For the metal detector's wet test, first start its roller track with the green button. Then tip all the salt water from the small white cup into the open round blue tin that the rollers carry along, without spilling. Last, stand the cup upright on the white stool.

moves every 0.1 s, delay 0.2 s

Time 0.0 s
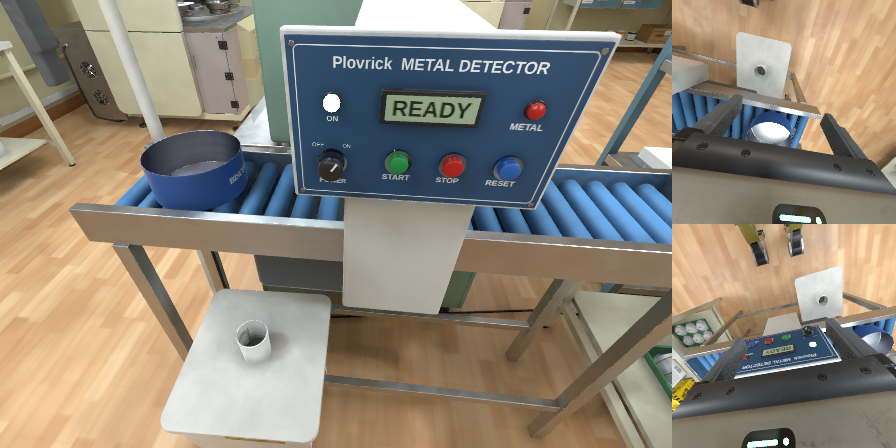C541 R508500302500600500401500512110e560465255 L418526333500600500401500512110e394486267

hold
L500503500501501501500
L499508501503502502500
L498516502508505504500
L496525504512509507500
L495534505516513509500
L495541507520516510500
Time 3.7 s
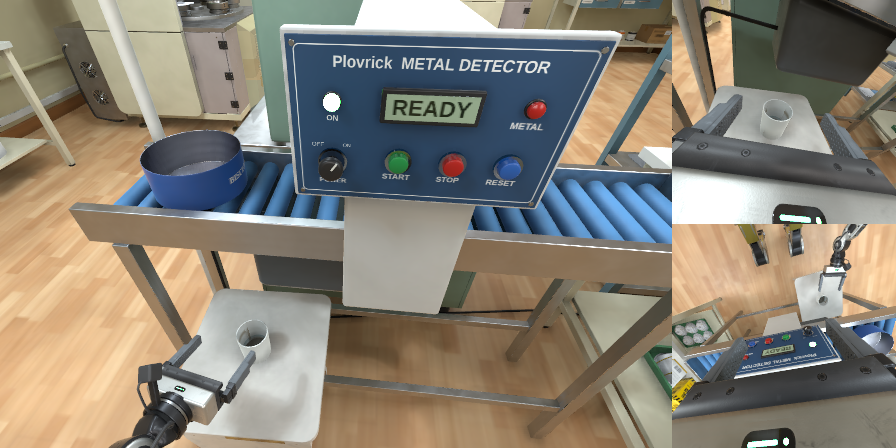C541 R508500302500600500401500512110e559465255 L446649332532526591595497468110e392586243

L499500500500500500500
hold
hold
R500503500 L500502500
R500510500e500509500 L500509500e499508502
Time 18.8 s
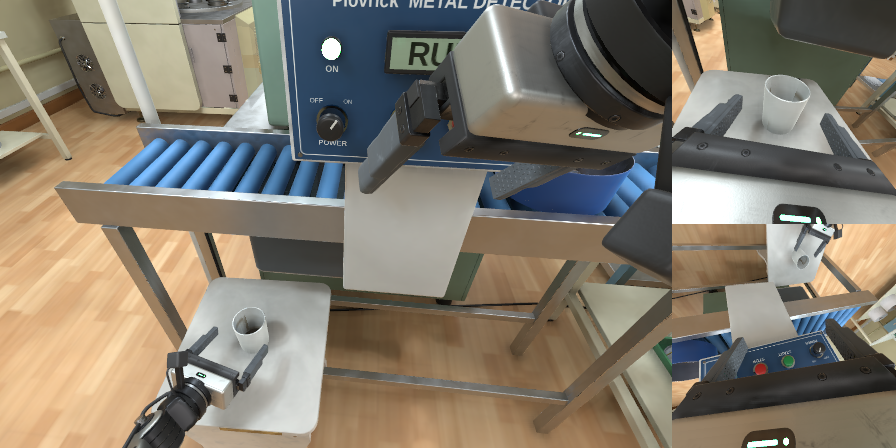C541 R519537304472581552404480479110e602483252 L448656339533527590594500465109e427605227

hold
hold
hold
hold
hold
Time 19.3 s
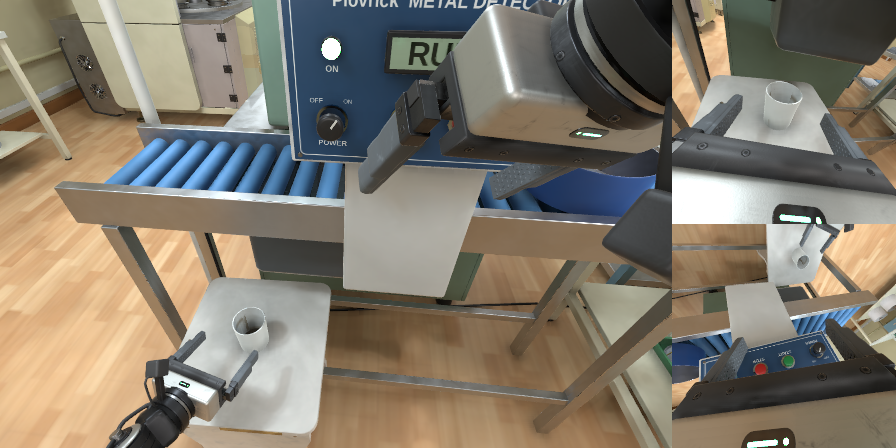C541 R519537304472581552404480479110e602482251 L447650334534526590594500465109e423602220

hold
hold
hold
hold
hold
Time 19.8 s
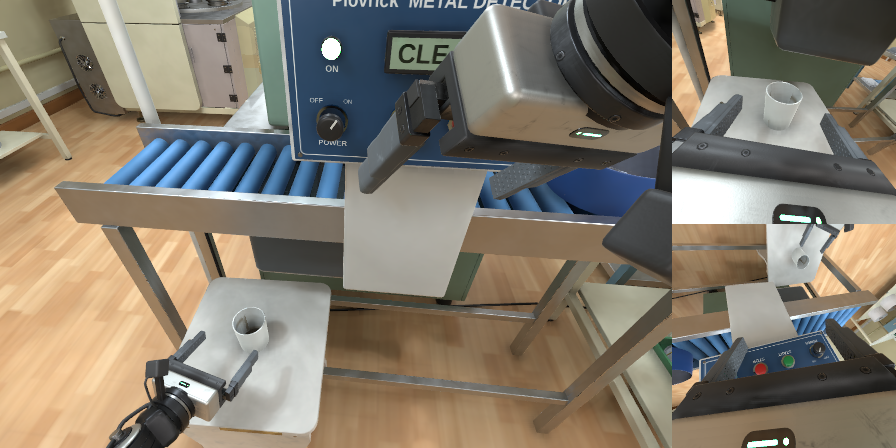C541 R519537304472581552404480479110e601482251 L447650334534526591594500465109e423602220

hold
hold
hold
hold
hold
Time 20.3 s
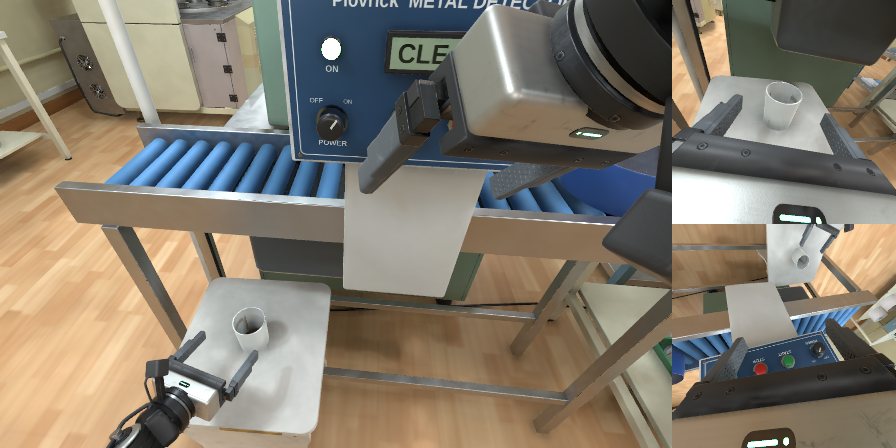C541 R519537304472581552404480479110e601482251 L447650334534526591594500465109e423602220

hold
hold
hold
hold
hold
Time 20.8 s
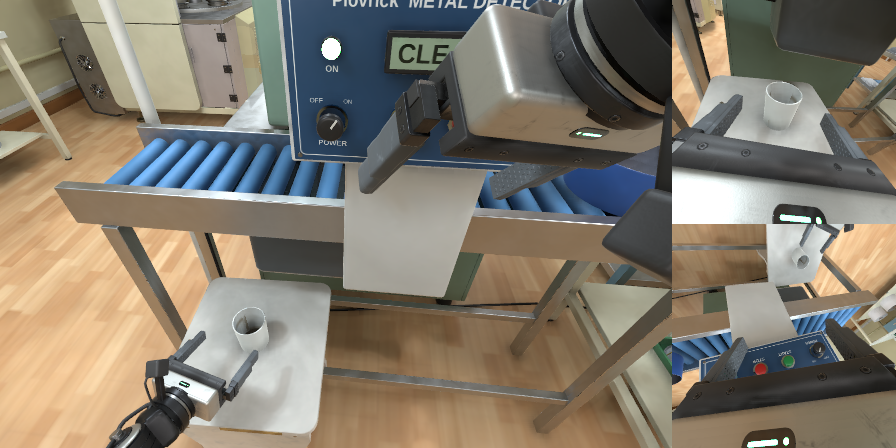C541 R519537304472581552404480479110e601482251 L447650334534526591594500465109e423602220

hold
hold
hold
hold
hold
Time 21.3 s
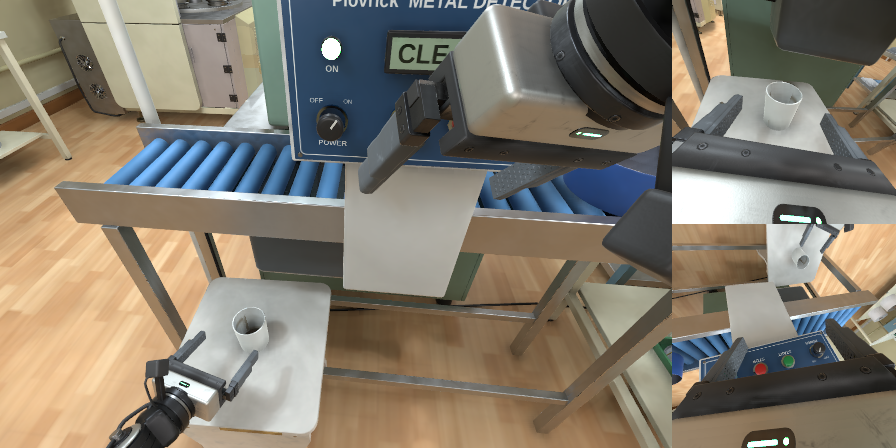C541 R519537304472581552404480479110e601482251 L447650334534526591594500465109e423602220

hold
hold
hold
hold
hold
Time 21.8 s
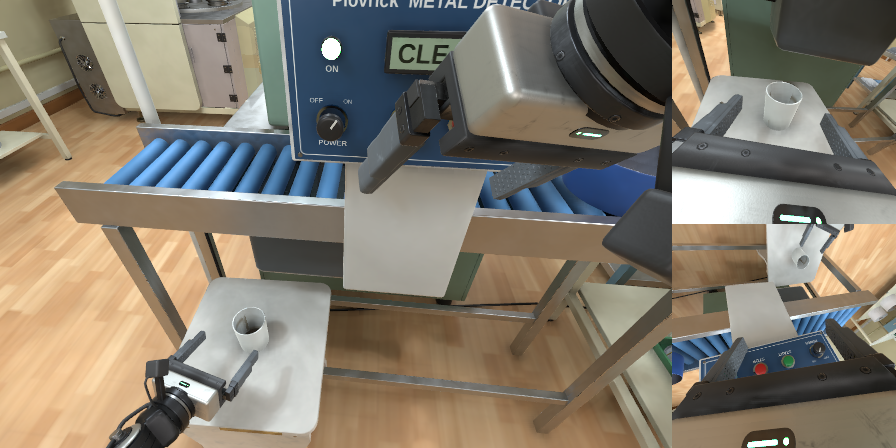C541 R519537304472581552404480479110e601482251 L447650334534526591594500465109e423602220

hold
hold
hold
hold
hold
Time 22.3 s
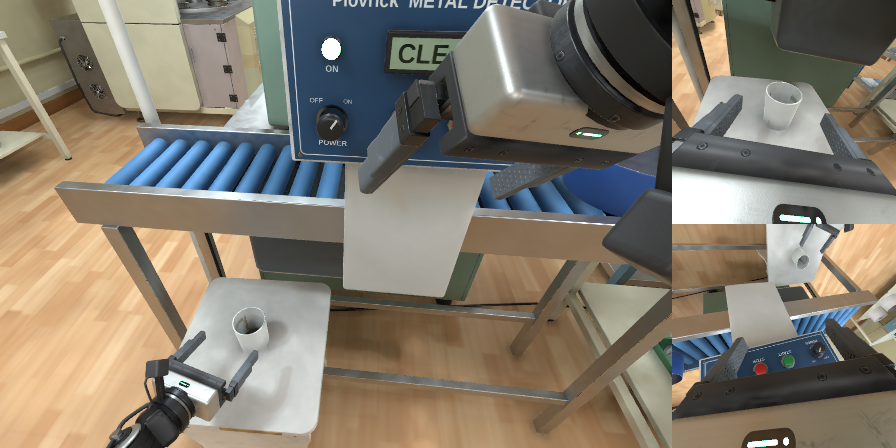C541 R519537304472581552404480479110e601482251 L447650334534526591594500465109e423602220

hold
hold
hold
hold
hold
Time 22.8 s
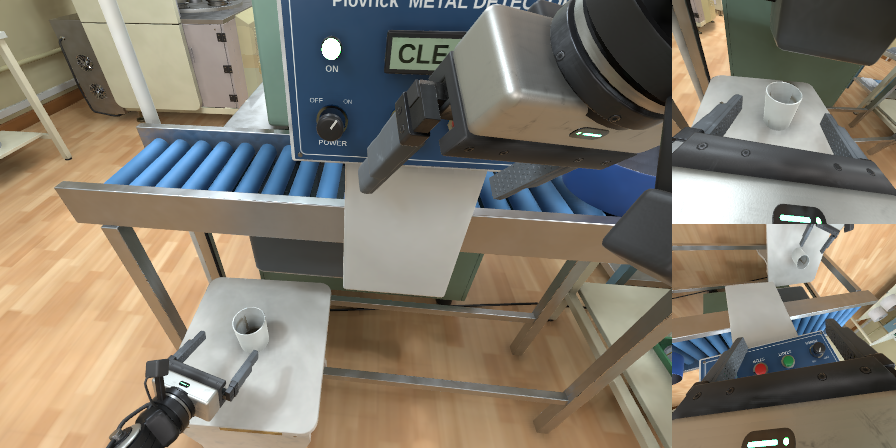C541 R519537304472581552404480479110e601482251 L447650334534526591594500465109e423602220

hold
hold
hold
hold
hold
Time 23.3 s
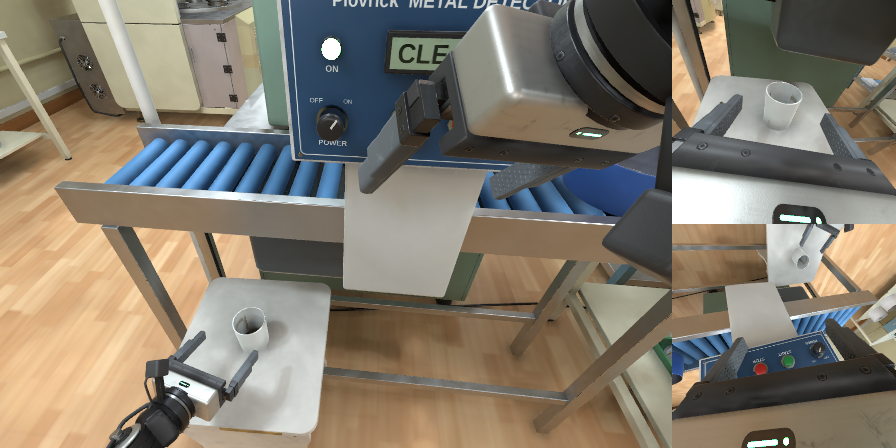C541 R519537304472581552404480479110e601482251 L447650334534526591594500465109e423602220

hold
hold
hold
hold
hold
